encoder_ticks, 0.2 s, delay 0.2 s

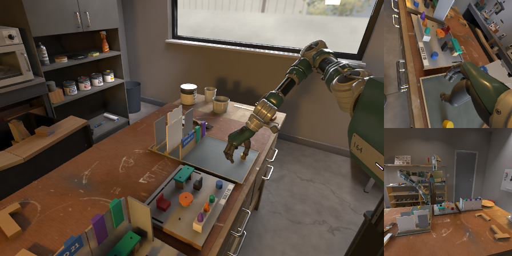R joints 52 102 -93 133 37 -25 45, 330 -315 89, -2 0 -100, 96 29 -1, 38, tips 15 20 124, 24 73 125, 6 73 125, -10 40 66, -21 39 60. Torso joints 799. Base. Camera 536 458 656, -2 -87 -49, -100 0 2
2642,3211,995,3560,2465,1762,2555,38,15,20,124,24,73,125,6,73,125,-10,40,66,-21,39,60,799,0,0,2048

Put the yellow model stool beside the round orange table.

2510,3278,1065,3502,2675,1920,2289,38,15,20,124,24,73,125,6,73,125,-10,40,66,-21,39,60,798,0,0,2048
